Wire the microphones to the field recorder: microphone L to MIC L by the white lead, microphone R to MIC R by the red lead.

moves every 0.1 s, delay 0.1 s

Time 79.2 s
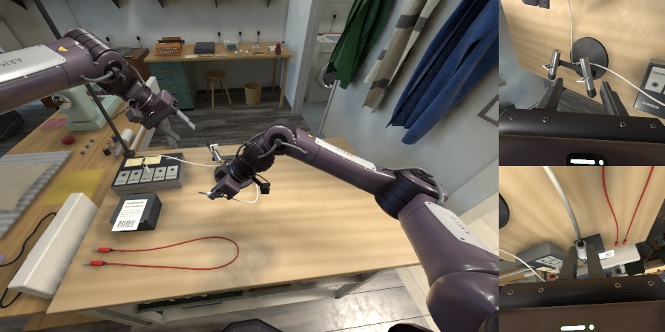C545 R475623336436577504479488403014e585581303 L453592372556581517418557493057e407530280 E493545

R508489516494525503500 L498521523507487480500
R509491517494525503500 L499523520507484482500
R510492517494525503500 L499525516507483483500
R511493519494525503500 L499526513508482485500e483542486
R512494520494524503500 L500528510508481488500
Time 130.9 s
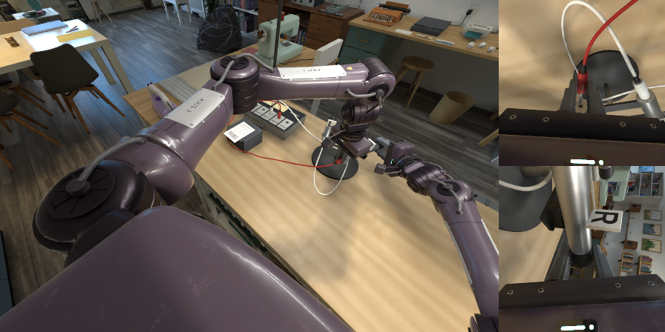C553 R620627369495532595486406531031e597594232 L582627348519598508460500592014e495552336 E542552

L505498502e510495495
L507499502e513494493
L510499503
L514499505
L514500505e520498488
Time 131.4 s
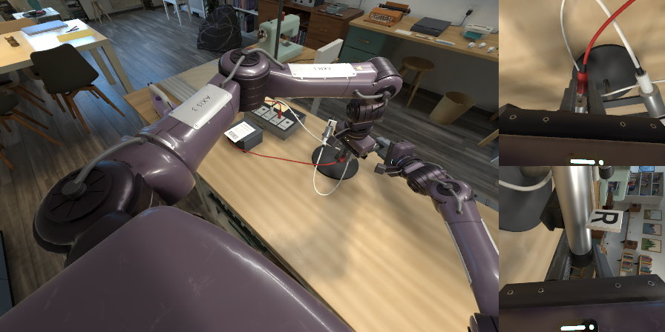C553 R621627369496532595486406531031e598594232 L586627351518598508460500592014e500549334 E542552

L517499506e519498488
L521499509e518500488
L517500507
L516499506
hold
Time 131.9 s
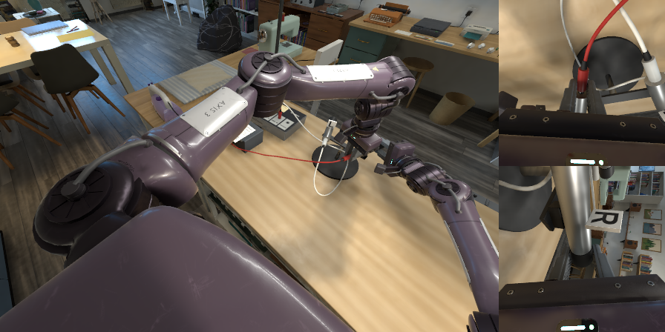C553 R621627369496532595486406531031e598593233 L591627353517598506460501592014e509548328 E542552

hold
hold
L511498505
L513498505
L513499506
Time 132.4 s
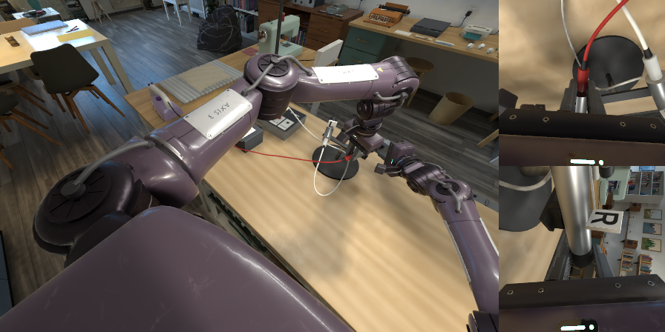C553 R622627370497532595486406531031e598593233 L592627353516599506459501591014e512548327 E542552

hold
hold
hold
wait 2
L513499507
L515498508
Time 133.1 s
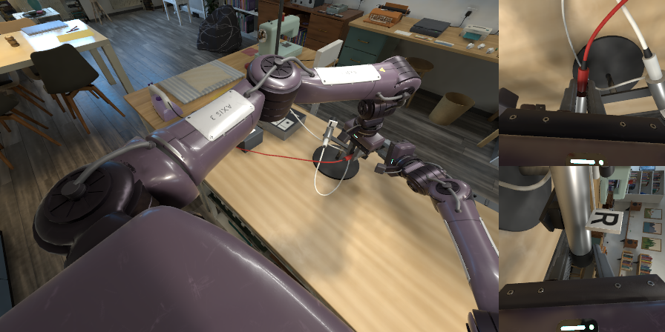C553 R622627370497532595486406531031e598593234 L592627353515599506459501591014e513549326 E542552

hold
hold
hold
hold
L507499505
L501499502
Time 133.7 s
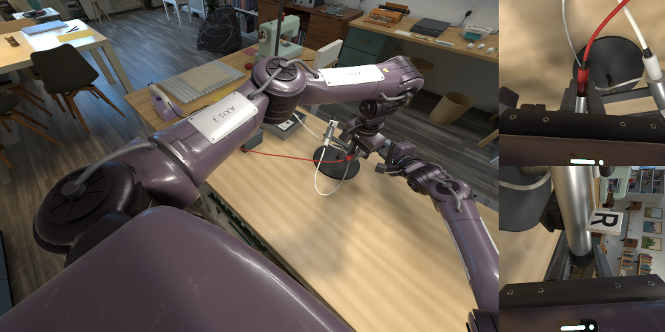C553 R623627370497532595486406531031e598593234 L593627353515599506459501591014e513549325 E542552

L495499500
L490500497
L485500494
L479500492
L477500491e488497507
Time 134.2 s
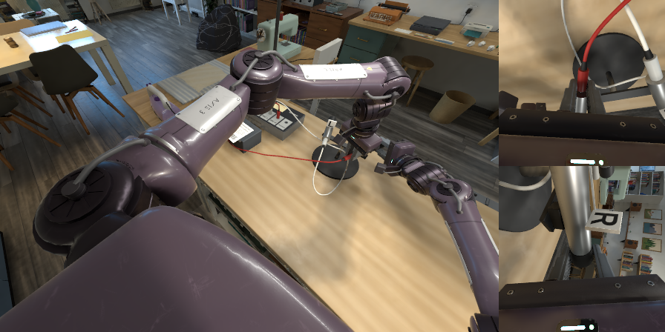C553 R620627369496532595487406531031e596594231 L590627352520598509459500591014e503548331 E542552

L479501492e490494505
L483500493e489495505
L486500493
L490500496
hold
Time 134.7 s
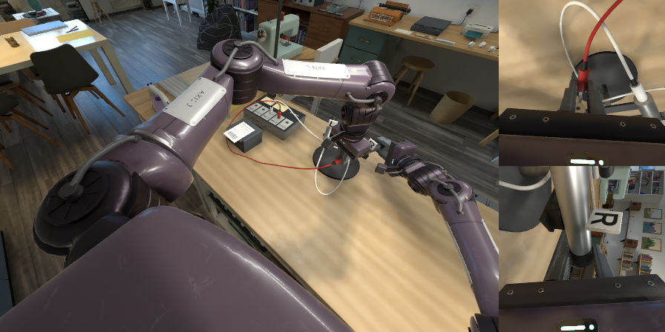C553 R621627369497532595487406531031e597594232 L581627349519598508460500592014e495546335 E542552

hold
hold
L504497499500499501500
L509496500
R493499497500499500500 L510497500
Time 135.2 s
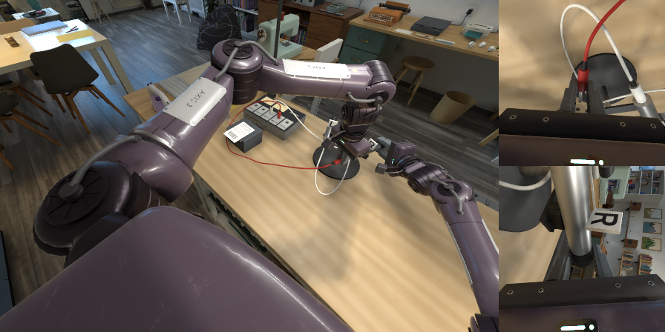C553 R621627369497532595487406531031e597594232 L583627349518598508459500591014e497546334 E542552

L507498501
L504499501
L502499501
L503499501
L505498501
